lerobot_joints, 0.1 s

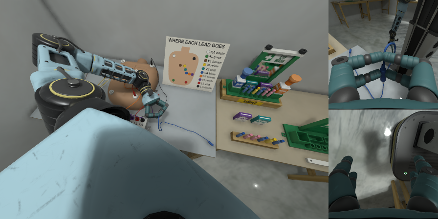R joints -43 7 0 58 -163 18 75, -52 -290 510, -5 0 -100, -5 100 0, 112, tips 19 -66 131, 19 66 131, -19 66 131, -19 -66 131. L joints 59 82 -102 110 -26 68 145, 250 191 952, -34 -90 -28, -93 36 -1, 0, tips 19 4 107, 19 -6 107, -19 -11 107, -19 11 107. Torso joints 759. Base. Head 40 62. Camera 99 43 1440, 36 30 -88, 64 -77 0
{"right_j1.pos": -43.0, "right_j2.pos": 6.7, "right_j3.pos": 0.1, "right_j4.pos": 58.2, "right_j5.pos": -163.3, "right_j6.pos": 18.4, "right_j7.pos": 75.3, "right_grip.pos": 100, "right_thumb_x.pos": 18.6, "right_thumb_y.pos": -66.0, "right_thumb_z.pos": 131.1, "right_index_x.pos": 18.6, "right_index_y.pos": 65.9, "right_index_z.pos": 131.1, "right_middle_x.pos": -18.6, "right_middle_y.pos": 65.8, "right_middle_z.pos": 131.2, "right_ring_x.pos": -18.6, "right_ring_y.pos": -65.9, "right_ring_z.pos": 131.1, "left_j1.pos": 58.8, "left_j2.pos": 82.4, "left_j3.pos": -102.1, "left_j4.pos": 110.3, "left_j5.pos": -26.4, "left_j6.pos": 68.3, "left_j7.pos": 144.5, "left_grip.pos": 0, "left_thumb_x.pos": 18.6, "left_thumb_y.pos": 4.2, "left_thumb_z.pos": 107.4, "left_index_x.pos": 18.6, "left_index_y.pos": -6.2, "left_index_z.pos": 107.5, "left_middle_x.pos": -18.6, "left_middle_y.pos": -10.6, "left_middle_z.pos": 106.8, "left_ring_x.pos": -18.6, "left_ring_y.pos": 10.5, "left_ring_z.pos": 107.0, "t1.pos": 759.2, "forward.pos": 0.0, "left.pos": 0.0, "turn_left.pos": 0.0, "pan.pos": 40.1, "tilt.pos": 62.0}

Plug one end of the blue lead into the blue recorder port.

{"right_j1.pos": -43.0, "right_j2.pos": 6.7, "right_j3.pos": 0.2, "right_j4.pos": 58.2, "right_j5.pos": -163.4, "right_j6.pos": 18.5, "right_j7.pos": 75.3, "right_grip.pos": 100, "right_thumb_x.pos": 18.6, "right_thumb_y.pos": -65.8, "right_thumb_z.pos": 131.2, "right_index_x.pos": 18.6, "right_index_y.pos": 65.7, "right_index_z.pos": 131.2, "right_middle_x.pos": -18.6, "right_middle_y.pos": 65.7, "right_middle_z.pos": 131.2, "right_ring_x.pos": -18.6, "right_ring_y.pos": -65.7, "right_ring_z.pos": 131.2, "left_j1.pos": 50.3, "left_j2.pos": 98.0, "left_j3.pos": -108.9, "left_j4.pos": 108.4, "left_j5.pos": -7.4, "left_j6.pos": 69.1, "left_j7.pos": 123.1, "left_grip.pos": 0, "left_thumb_x.pos": 18.6, "left_thumb_y.pos": -4.4, "left_thumb_z.pos": 100.0, "left_index_x.pos": 18.6, "left_index_y.pos": 7.2, "left_index_z.pos": 95.8, "left_middle_x.pos": -18.6, "left_middle_y.pos": 2.5, "left_middle_z.pos": 97.0, "left_ring_x.pos": -18.6, "left_ring_y.pos": -2.5, "left_ring_z.pos": 96.9, "t1.pos": 759.2, "forward.pos": 0.1, "left.pos": 0.1, "turn_left.pos": 0.0, "pan.pos": 40.0, "tilt.pos": 62.0}
